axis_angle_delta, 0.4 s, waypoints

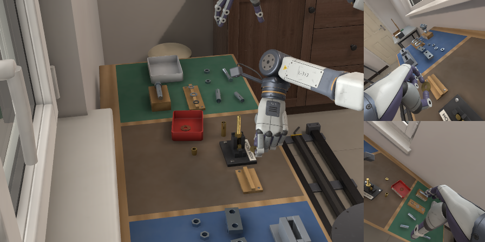R 560 -132 292, 0 0 -100, 100 0 0, 96, tips 15 -12 123, 21 106 124, 4 106 125, -13 107 122, -28 104 102. L 591 206 76, 17 0 -98, -21 -98 -4, 13, tips 17 -27 107, 18 -65 108, 6 -45 64, -10 -43 57, -22 -41 52. Camera 910 1275 867, -10 -84 -53, -99 14 -3

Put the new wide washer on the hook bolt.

right position: 0.0 0.0 0.1; rotation: 0.70 -0.71 0.00 0.1
left position: 1.5 -7.1 6.4; rotation: 0.05 0.73 -0.68 8.0; gripper: 0.0; thumb: 0.0 -0.2 -0.2; index: 0.1 0.5 -0.2; middle: 0.0 0.0 0.0; ring: 0.0 0.0 0.0; little: 0.1 0.1 0.0
